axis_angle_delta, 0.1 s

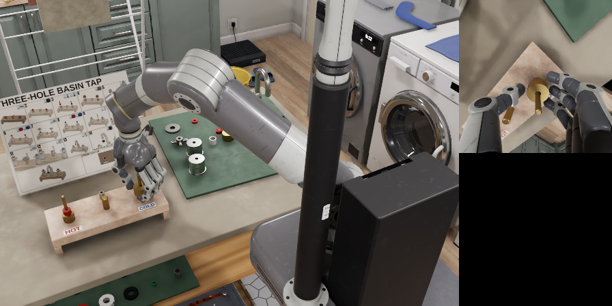R 542 315 99, 0 0 -100, -78 -62 0, 47, tips 0 -33 175, 30 29 177, 0 38 178, -30 29 177. Base. Camera -552 558 1054, 71 -35 -61, -45 -89 -2

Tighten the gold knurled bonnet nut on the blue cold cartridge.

position: 0.0 0.0 0.0; gripper: 4.5; thumb: 0.0 -0.2 0.0; index: 0.0 0.4 0.1; middle: 0.0 -0.4 0.0; ring: 0.0 0.4 0.1
base: 0.0 0.0 0.0
